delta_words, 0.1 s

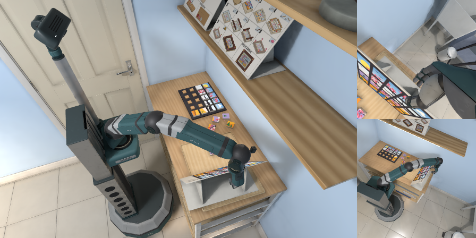R 191 925 445, -17 80 58, 22 60 -77, 41, tips 15 18 124, 21 75 126, 4 73 125. Base. Camera 1227, -4 76 65, 100 6 0

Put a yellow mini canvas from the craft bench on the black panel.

R right 0 open 16t500476501i496524500m502471465 B500500500
